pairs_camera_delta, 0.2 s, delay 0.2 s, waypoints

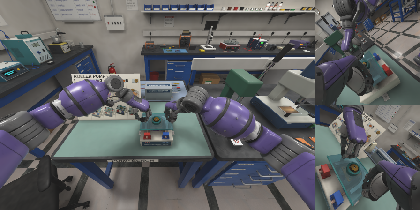R 67 73 549, 0 76 65, -45 -58 68, 17, tips 15 30 124, 24 62 125, 6 63 126, -10 40 61. L -79 72 549, -1 75 66, -100 -1 0, 16, tips 15 -30 124, 25 -62 126, 5 -60 125, -10 -41 60. Base. Head 0 41. Camera 546, 0 -75 -66

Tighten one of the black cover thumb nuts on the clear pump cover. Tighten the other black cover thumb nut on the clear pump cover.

R: position x=+0 y=+0 z=+0 rotation rx=+0.0 ry=+32.2 rz=+28.0 grip=+1 thumb thumb_x=+0 thumb_y=-1 thumb_z=+0 index index_x=+0 index_y=+1 index_z=+0 middle middle_x=+0 middle_y=+1 middle_z=+0 ring ring_x=+0 ring_y=+0 ring_z=+1 | L: position x=+0 y=+0 z=-1 rotation rx=-0.2 ry=+32.6 rz=+28.2 grip=+1 thumb thumb_x=+0 thumb_y=+1 thumb_z=+0 index index_x=+0 index_y=-1 index_z=+0 middle middle_x=+0 middle_y=-1 middle_z=+0 ring ring_x=+0 ring_y=+0 ring_z=+0 | base forward=+0 left=+0 turn_left=+0.0
